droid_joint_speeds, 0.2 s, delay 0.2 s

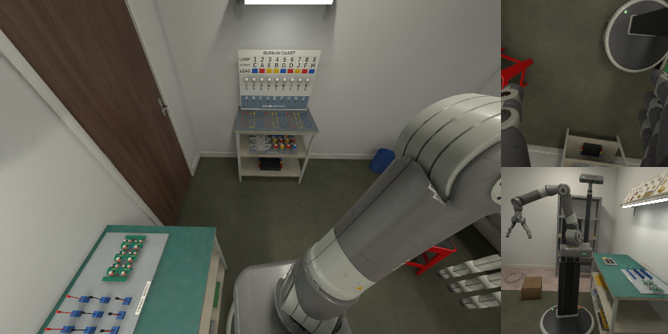R joints 42 15 -60 106 -8 79 141, 29 -471 385, 0 0 -100, 0 100 0, 152, tips 0 -92 176, 30 90 178, 0 90 178, -30 90 178. Torso joints 826. Base. Head -7 46. Camera 18 146 896, 69 -9 -72, -12 -99 0

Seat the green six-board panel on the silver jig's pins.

[-0.02, 0.00, 0.00, 0.00, 0.00, 0.00, 0.03, 0.00, 0.000, 0.000, 0.000, 0.000, 0.000, 0.000, 0.000, 0.000, 0.000, 0.000, 0.000, 0.000, 0.000, -0.005, 0.000, 0.25, 0.00, 0.00]
